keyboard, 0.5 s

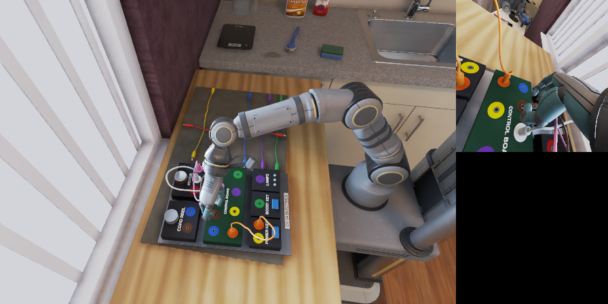R -36 650 309, 12 99 -7, -53 0 -85, 11, tips 14 23 90, 14 56 91, 5 36 63. Base. Camera 1623, 0 79 61, 100 1 0

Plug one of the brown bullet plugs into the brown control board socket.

> a7 f1 w1 i1 q13 j2
